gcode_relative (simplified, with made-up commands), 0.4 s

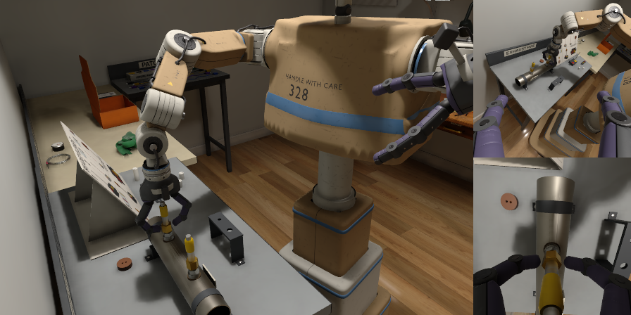R 488 -161 122, 0 0 -100, -97 23 0, 30, tips 0 -23 130, 0 23 130. L 348 272 455, 21 -80 -56, -81 -46 36, 126, tips 0 75 146, 0 -74 147. Base. Camera 858 495 660, -61 -65 -44, -71 70 -6

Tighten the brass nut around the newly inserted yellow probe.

T1 G91 G1 X-0.1 Y-0.5 Z-0.1 A0.0 B0.2 C-0.5 S22.4
T1 M100 (thumb) 0.0 7.3 0.0
T1 M100 (index) 0.0 -6.7 0.0
